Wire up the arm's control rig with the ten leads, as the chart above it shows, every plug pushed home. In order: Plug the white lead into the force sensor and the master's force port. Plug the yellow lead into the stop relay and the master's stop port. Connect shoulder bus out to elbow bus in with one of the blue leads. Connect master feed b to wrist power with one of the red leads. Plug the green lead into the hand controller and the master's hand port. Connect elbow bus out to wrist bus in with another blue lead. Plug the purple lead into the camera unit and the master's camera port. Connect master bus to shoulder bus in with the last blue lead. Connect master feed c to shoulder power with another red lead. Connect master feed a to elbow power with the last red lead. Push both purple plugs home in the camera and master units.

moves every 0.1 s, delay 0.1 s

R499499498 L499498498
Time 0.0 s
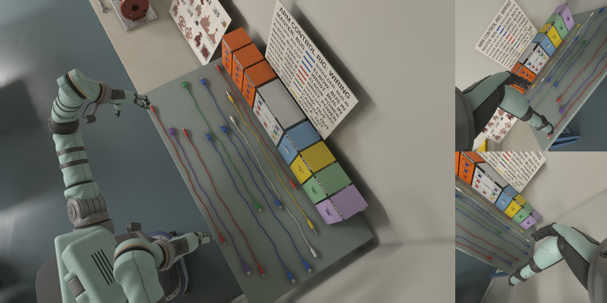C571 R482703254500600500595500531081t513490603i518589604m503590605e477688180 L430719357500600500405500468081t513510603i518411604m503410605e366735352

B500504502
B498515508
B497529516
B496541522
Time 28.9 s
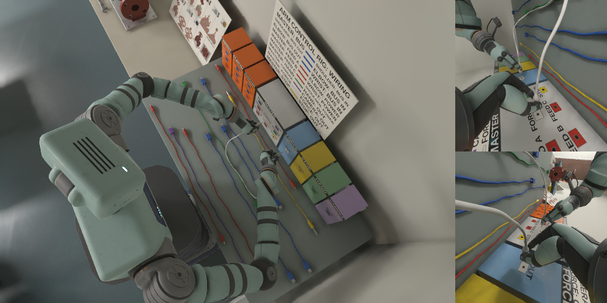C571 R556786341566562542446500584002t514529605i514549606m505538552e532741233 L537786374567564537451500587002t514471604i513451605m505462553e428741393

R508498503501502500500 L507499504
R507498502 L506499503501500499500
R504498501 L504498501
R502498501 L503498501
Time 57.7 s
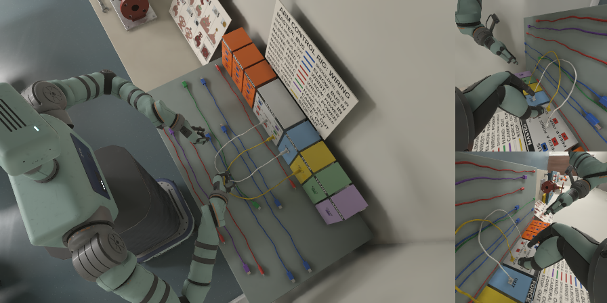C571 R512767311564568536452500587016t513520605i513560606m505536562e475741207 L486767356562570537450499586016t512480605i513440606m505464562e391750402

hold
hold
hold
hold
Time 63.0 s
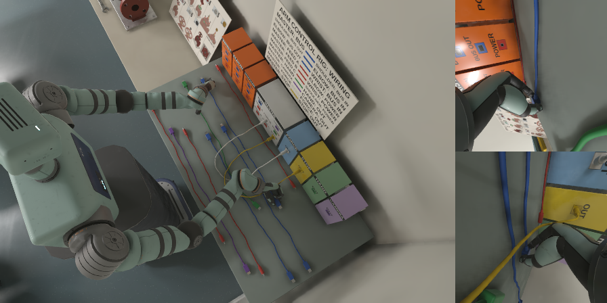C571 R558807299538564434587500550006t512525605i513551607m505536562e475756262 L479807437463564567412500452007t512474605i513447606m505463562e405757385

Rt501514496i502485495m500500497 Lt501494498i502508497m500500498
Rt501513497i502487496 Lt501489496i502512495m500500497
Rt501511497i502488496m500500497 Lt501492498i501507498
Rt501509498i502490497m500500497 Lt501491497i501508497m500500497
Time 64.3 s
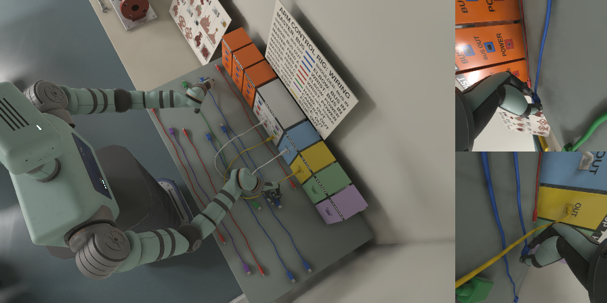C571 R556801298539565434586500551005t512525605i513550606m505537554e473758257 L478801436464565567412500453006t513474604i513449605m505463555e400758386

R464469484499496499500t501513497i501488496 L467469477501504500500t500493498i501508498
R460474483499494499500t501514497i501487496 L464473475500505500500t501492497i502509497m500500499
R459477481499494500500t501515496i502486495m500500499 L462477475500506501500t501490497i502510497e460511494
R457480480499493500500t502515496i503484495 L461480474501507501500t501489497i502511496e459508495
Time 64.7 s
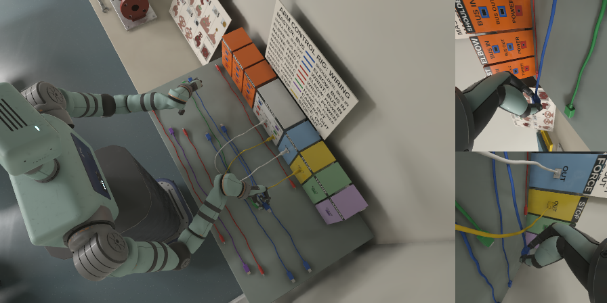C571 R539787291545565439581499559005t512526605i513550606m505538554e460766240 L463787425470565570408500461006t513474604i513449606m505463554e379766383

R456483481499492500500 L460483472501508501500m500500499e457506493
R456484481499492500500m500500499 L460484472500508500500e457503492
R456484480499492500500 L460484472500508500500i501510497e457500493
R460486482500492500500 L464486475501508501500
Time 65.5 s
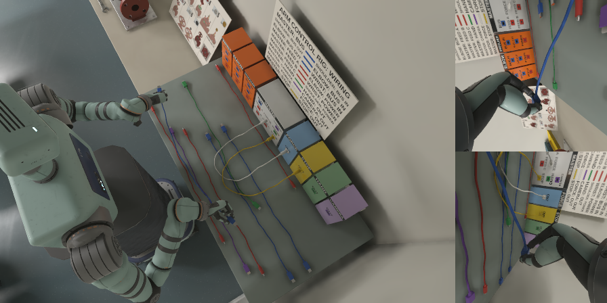C571 R508775278557565449567499574005t512526605i514550607m505538553e441767218 L436775405486564575402500481005t513473604i513449606m505463553e350766379

Rt501510497i500489496 Lt501495499i501506498
Rt501509498i500490497m500500501 Lt501496499i501505498m500500501
Rm500499502 Lm500500502
Rm500499503 Lt500495499
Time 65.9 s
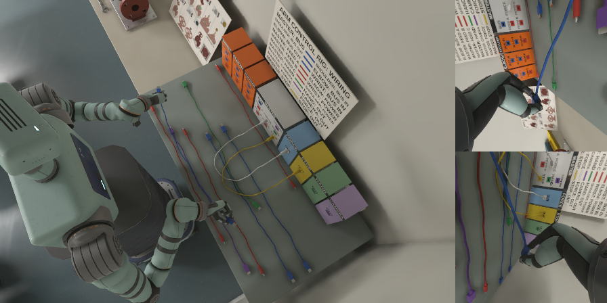C571 R508776277557564449567500574006t512525605i513550606m505538553e441767218 L436775405485564575402500481006t513474604i513449605m505463553e350766379

Lm500500502
hold
hold
hold
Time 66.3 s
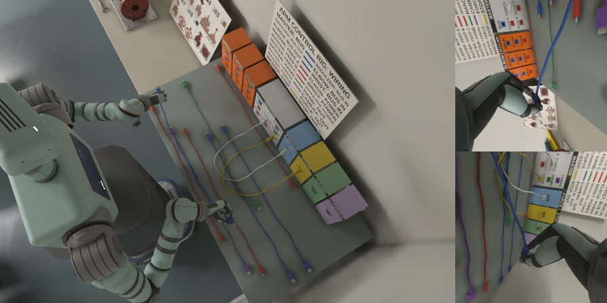C571 R508776277557564449567500574006t512525606i513550607m505537556e441767218 L436775405485564575402500481006t513474605i513449605m505463555e350766379

hold
hold
hold
hold
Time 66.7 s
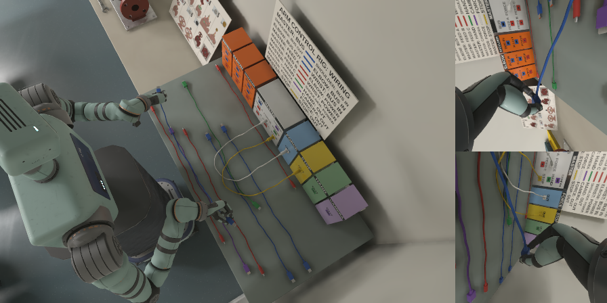C571 R508776277557564449567500574006t512525606i513550607m505537556e441767218 L436775405485564575402500481006t513474605i513449605m505463556e350766379

hold
hold
hold
hold
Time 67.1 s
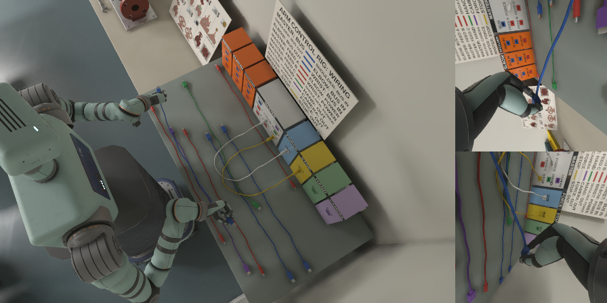C571 R508776277557564449567500574006t512525606i513550607m505537556e441767218 L436775405485564575402500481006t513474605i513449605m505463556e350766379

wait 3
Li500504499 B500501500
B502508500
B506521500
L499500504 B511534500
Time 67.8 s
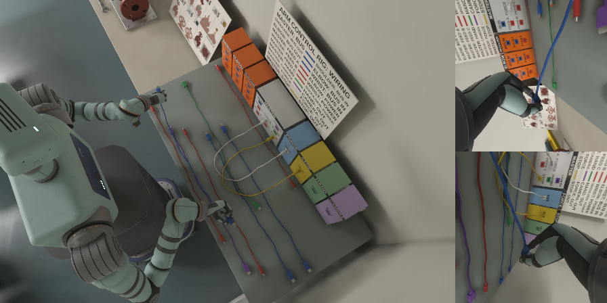C571 R508776278557565449567499574006t512525606i513550607m505537556e440767222 L435775406485564576402500481006t513474605i513448605m505463556e349766383

B514544500
B516552500
B517556500
B518556500
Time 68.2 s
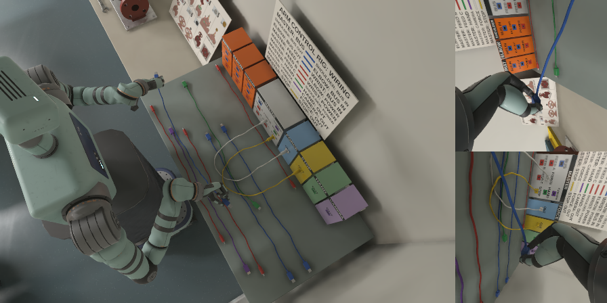C571 R504775298557564449567500574006t512525606i513550607m505537556e436767239 L431775425485564575402500481006t513474605i513448605m505463556e345766399

B516552500
B514545500
B511535500
B507523500
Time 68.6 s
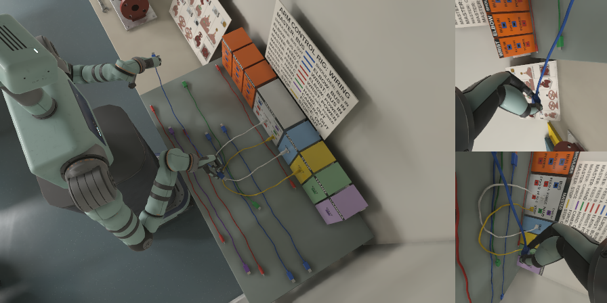C571 R498775324557564448567500574006t512525606i513550607m505537556e431767265 L426776451485565575402500481006t513474605i513448605m505463556e340766426

B503510500
hold
hold
hold
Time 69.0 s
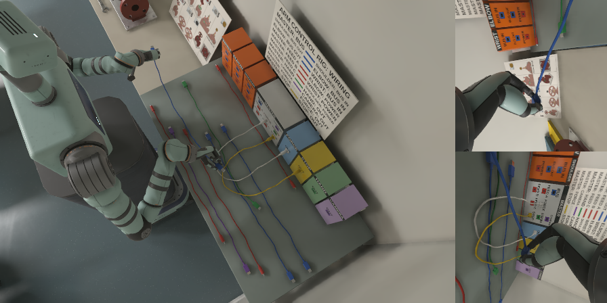C571 R498775327557564449567500574006t512525606i513550607m505537556e430767267 L425775455486564575402500481006t513474605i513448605m505463556e340766428

hold
hold
hold
hold
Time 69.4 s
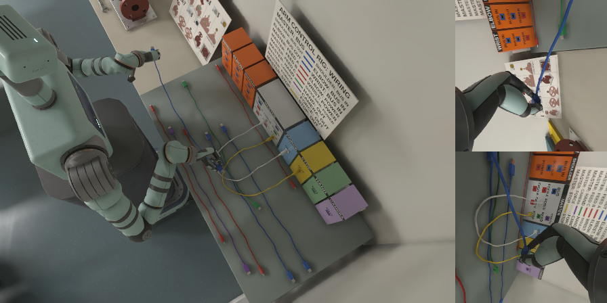C571 R498776327557564449567500574006t512525606i513550607m505537556e430767268 L425775455485564575402500481006t513474605i513448605m505463556e340766428

hold
hold
hold
R504497508499496502500 L509497499499504501500
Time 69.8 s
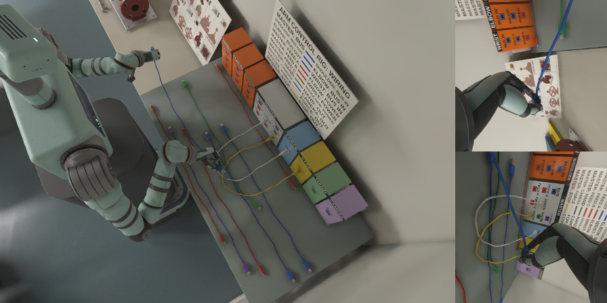C571 R498776327557564449567500574006t512525606i513550607m505537556e430767268 L425775454485564575402500481006t513474605i513448605m505463556e340766428

R509495517498492505500 L519495499498508502500
R513494524498489508500 L528494498497512504500
R516493529498486510500t500510498i502490497 L535493497496514505500
R518492531497485511500t500511497i502489496 L538492497495515505500t500494498i501506499
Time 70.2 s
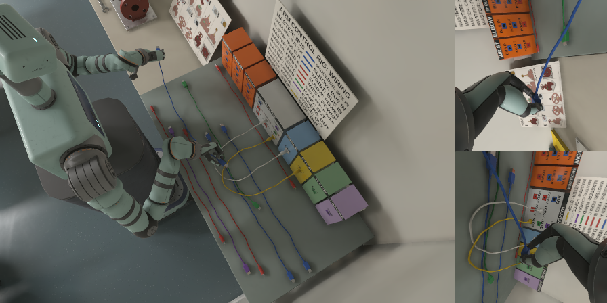C571 R501774334557567453559506581006t512525606i513550607m505537556e437767272 L433774454491566575400496492006t513474605i513448605m505463556e346766432

R518491531497484511500t500512497i502488496m500500499 L538492496495516504500t500493498i501507499e531491522
R517491531497484511500t501513496i502487495 L537492496496517504500t500492498i501508498m500500499
R516492531498484510500t501514496i502486495m500501498 L535492495496517504500t501491497i502510497m500500498
R511495532499484506500t502515496i502485495 L533494491497516502500t501490497i502511496
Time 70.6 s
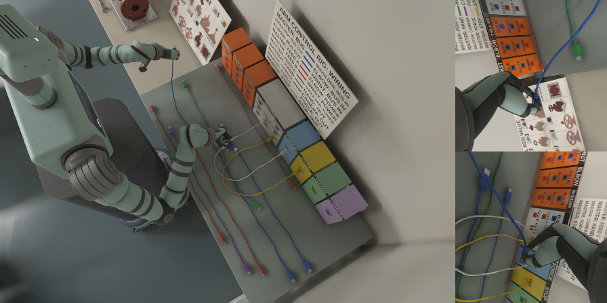C571 R509772348555574462536519591005t511525606i513550606m505537555e451764284 L451771452504570571402489516005t513473604i513448606m505463555e360763440

R507499533501483503500t502516495m500501498 L532496487498517501500
R503502534502482500500 L531497483499517499500t501489497m500500499
R500505535503482497500 L529498481500517498500
R498506535504481496500 L528499480500518498500
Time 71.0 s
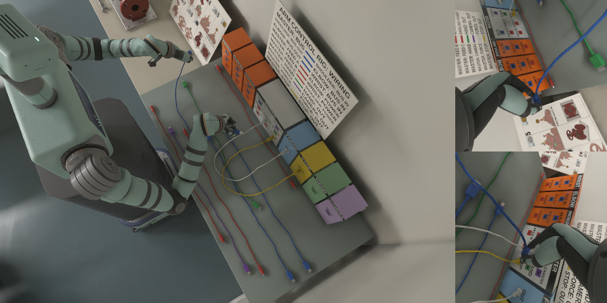C571 R513772366560577479508521597005t511526605i513550607m505538553e462759291 L468770446521572566410487543005t512473604i513449605m505463553e373757447

R497506535505481496500 L529499480500518498500
R498507535505482496500 L529499480500517498500
R499508535505482496500 L530499480499517498500
R499509535507482496500 L531500480499518496500
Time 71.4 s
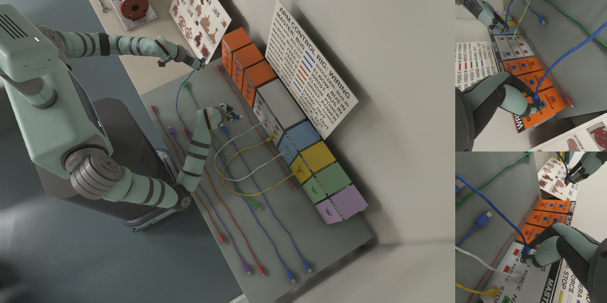C571 R513775380567574498485516597005t511526605i513550607m505538553e465757294 L480770439537571560422489562005t512473604i513449605m505463553e380753448

R499511534509483495500 L531501480499517495500
R499514533510484495500 L531501481499516494500
R500515532511486495500 L531502483499515494500
R504514527510489496500 L527504489499511495500
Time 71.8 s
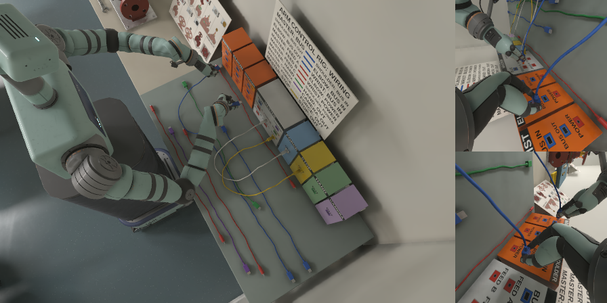C571 R513780397569569524461507592005t511526605i513550607m505538553e468754299 L495771430555569548439493579005t512473604i513449605m505463553e389749449

R507512520507492497500 L521505495499507496500
R507508512504496498500 L514505500499504498500
R506505506 L508504502
R503503502t503513496i503486495 L503501501t502491497i501508497
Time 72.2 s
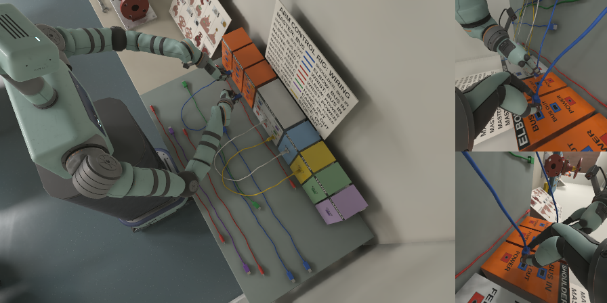C571 R517786407568563539451500587005t511526605i513550607m505538553e471751305 L506774428563566539449497586005t512473604i513449605m505463553e397745448

Rt503510498i502489497 Lt502494499i500505499
Rt503508498i502490497m500499501 Lt501496499i500504499m500500501
Rt502509498m500499502 Lm500500502
hold
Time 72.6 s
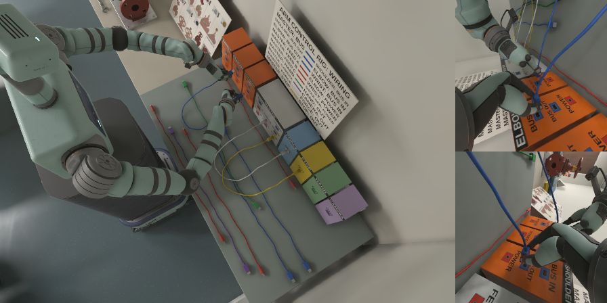C571 R518787408568562539451500587006t512525605i514550607m505538553e471751305 L507774428564566539449497586006t513474604i513448606m505463553e397744448

R499498500m500500502 Lm500500502
R502498502501501502500 L501499502499502501500
R505497503502502504500 L503499505497503502500
R506497504502502505500 L505499506496503503500
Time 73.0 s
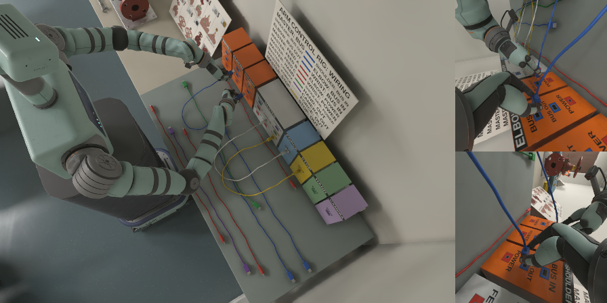C571 R518786408567564539451498587006t512525605i514550607m505537556e472750306 L507774429564567537451498587006t513474604i513448606m505463555e399742449

R506498505503501505500 L505499506496503503500
R505498504 L504498505
R503498502 L503497502
R502498501 L502498501
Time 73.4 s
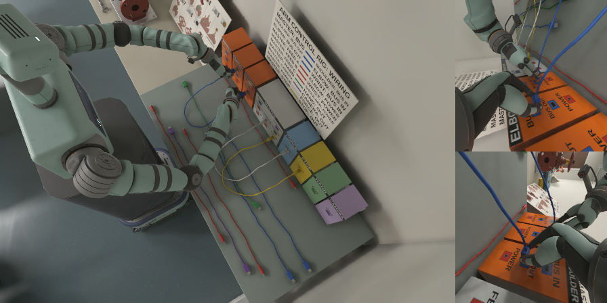C571 R521786410564566540453492588006t512525605i514550607m505537556e473748309 L510775431563571532454500589006t513474604i513448606m505463556e401739450

R502498500 L501498501
R501498500 L501498500
Rt501511497i501490497 Lt500494498i501506498
Rt501512497i501488496 Lt500493498i501507498
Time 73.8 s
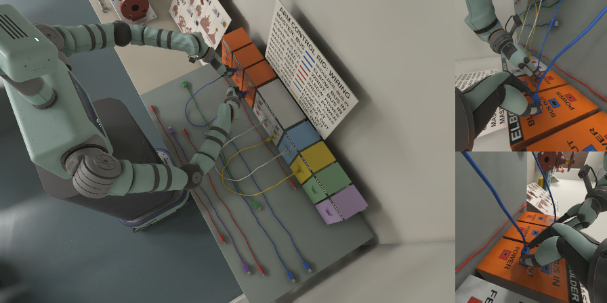C571 R522786411564566540453492588006t513525606i514550607m505537556e474747309 L510774431563571532454500589006t513474604i513448606m505463556e402739449

Rt501513497i501487496m500500499 Lt500492498i501508498m500500499
Rt501514496i502486495m500500498 Lt500491497i502509497m500500498
Rt501519494i503482493 Lt500487496i502514496
R502499500t503529488i506472486m500500499 L501499501500501500500t501477491i504523490
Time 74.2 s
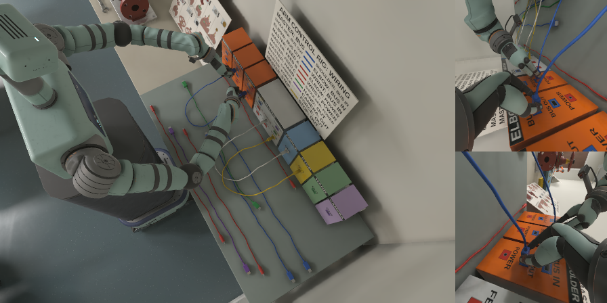C571 R522786411564566540453492588006t513525605i513549606m505537554e474747309 L510774431563571532454500589005t514473604i513448605m506463554e402739449

R503499501499500500500t505538481i508465479 L502499502t502476490i504524489
R504499502499499499500i508465478m500500499 L504499503501501501500t502474488i505526487
R506499502499499499500 L505499503502501501500t503472486i506529485m500499499
R506499502499499499500 L505500503502501501500t503469484i506531482
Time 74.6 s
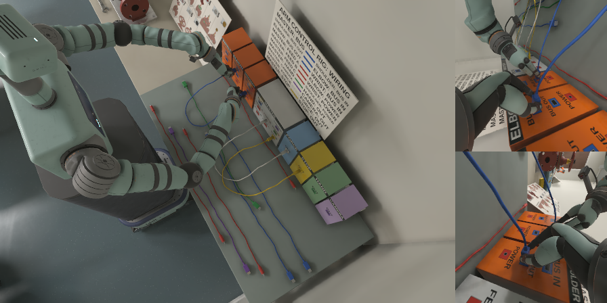C571 R522786411564566540452494588004t513526605i513549606m505537554e474746310 L511774432563571532455500589004t514472604i513449605m506463554e403738449

R506499502498499499500 L505500503501502501500
R507500502498499499500 L505500505
R508500503499499499500 L506500505501501500500
R509500503499499499500 L507501505502501500500
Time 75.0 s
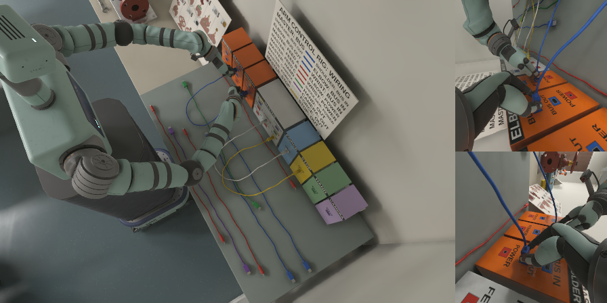C571 R524786411564566539450496587004t514526605i513549606m505537553e475745312 L512774432563571531457498590003t515471604i514449605m506462553e405737448

R510501503499499500500 L508501506502501501500
R508501504 L508501505
hold
R506501502 L504501504t500471485i506532482
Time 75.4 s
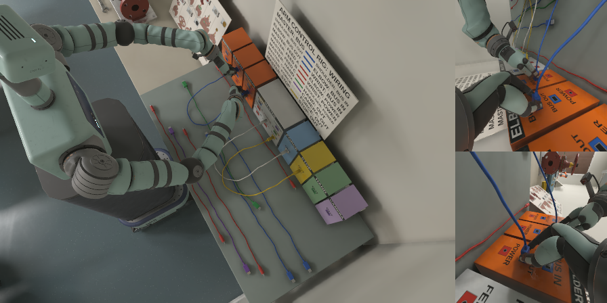C571 R525786412563566540449497586004t515526605i514549606m505537553e476743314 L513774433563571532459496591003t516471603i514449605m506462553e407736448

R507501501 L504501505
hold
R506501502 L505501504
hold
L504501503500499500500
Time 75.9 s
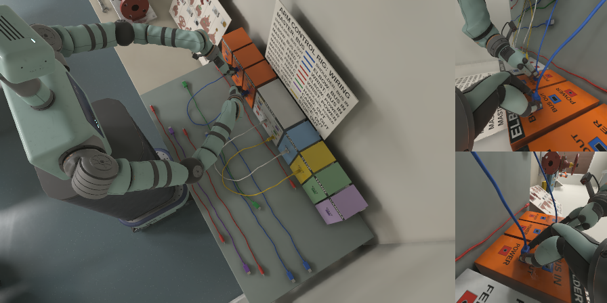C571 R525786412563566540449497586004t515527605i513549606m505537553e476743314 L513774433563571532459496591003t516471603i513449605m506462553e407736448

R503500501502503501500 L502500501498497499500
R499499500504505502500 L499499499496495498500
R498499500504504502500 L498499498497496498500
R498499499 L498499498
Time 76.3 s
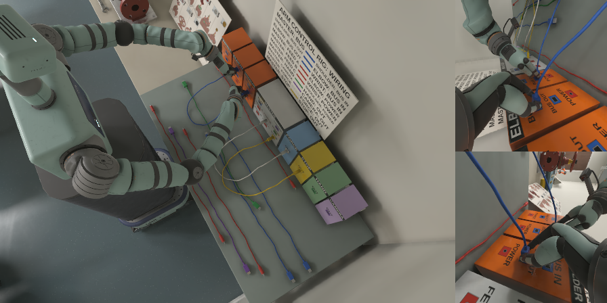C571 R524786412564566539452494588004t513526605i513549606m505537553e475745312 L513774433562571532455499589003t514471604i513449605m506462553e405737448

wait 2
Rt504529488i505472486 Lt501477490i505525488
Rt501510497i501490497 Lt500492497i501509497
Rt500499500i500501500 Lt500501500i500499500
Rt500499500i500501500 Lt500501500
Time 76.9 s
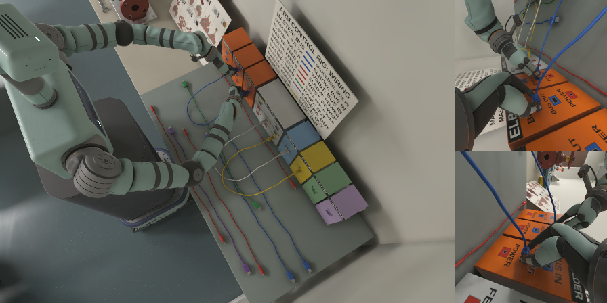C571 R524786412564566540454492588005t512526605i513549606m505537553e475746311 L512774433563571532454500589004t513472604i513449605m506462553e404738449

Rt500499500i500501500 Lt500501500i500498500
Rt500498500i500502500 Lt500501500i500498500
Rt500496499i499506499m500500501 Lt500505500i500495500m500500501
Rt501492499i500511498m500499504 Lt500507500i500494500m500499503
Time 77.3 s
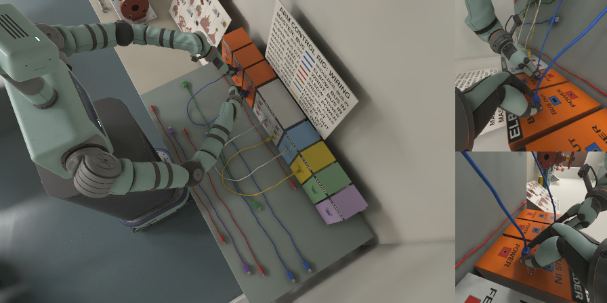C571 R524786412564566540454492588009t512523605i513552607m505537553e475746311 L512775433563571532454500589009t513475604i513446606m506462553e404738449

Rt501495499i500508499 Li500496500m500501504
Rt501498500i500504500m500499506 Lt500503501m500500505
R496497499t500501500m500500505 L497497499m500500505
R488492494i500499500m500500505 L490494494m500500504
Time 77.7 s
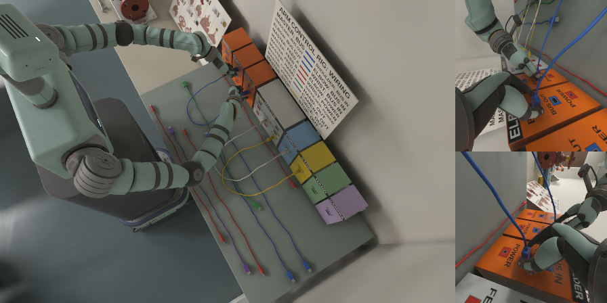C571 R524786412564566539454492588017t513518605i513560606m505536559e475746311 L512774433563571532454500589017t512481605i513441606m506462558e403738449

R479486488m500500502 L481490489t500499500
R470479482t500501500m500500502 L471488484
R463474479 L463488480m500500501
R463470476e487513472 L459489480e472513507
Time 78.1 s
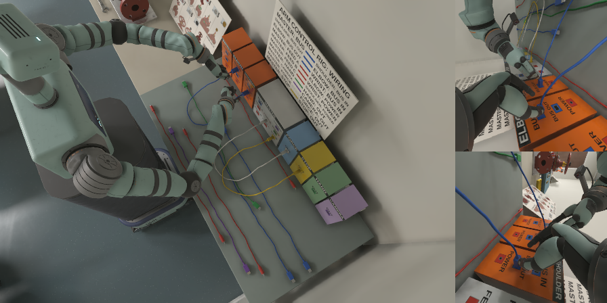C571 R514780406564566539454492588016t513519605i513560605m505536562e472750303 L503771427563571532454500589016t513481605i513441606m506462560e397740452

R466470475e489509475 L460490483
R473474479e493505480 L467491487m500501501
R481480484e496501486 L475492491
R490489491e499500493 L486495496
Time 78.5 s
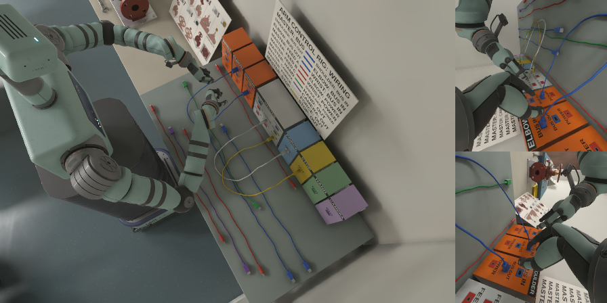C571 R501768396564566540454492588016t513519605i513560605m505536563e467754291 L487767420563571532454500589016t513480605i513441606m506463562e385745455

R496496497e501499498
Re501500501
hold
R499498500
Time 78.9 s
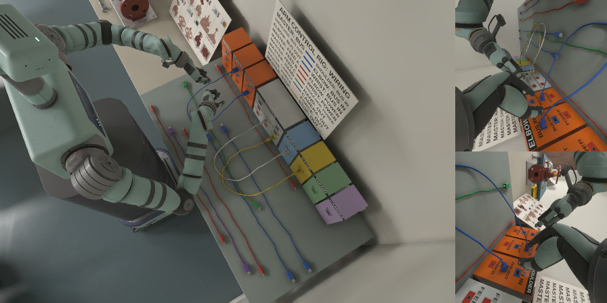C571 R499767395564566539454492588016t513519605i513560605m505536563e467755289 L485766420563571532454500589016t513480605i513441606m506463562e383745456

B500493500
B499482500
L501498496500500500500 B499470501
B499459501
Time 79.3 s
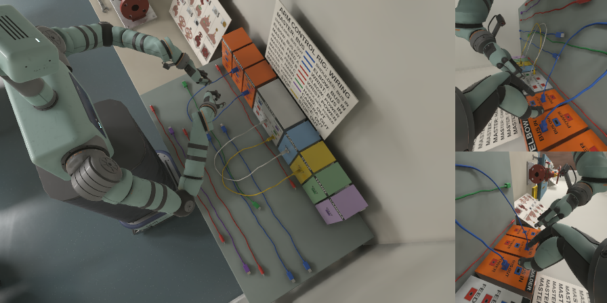C571 R501767392564566539454493588016t513519605i513560605m505536563e469755286 L487767417563571532454501589016t513480605i513441606m506463562e385745452

B499449501
B498442501
B498438502
B498438502
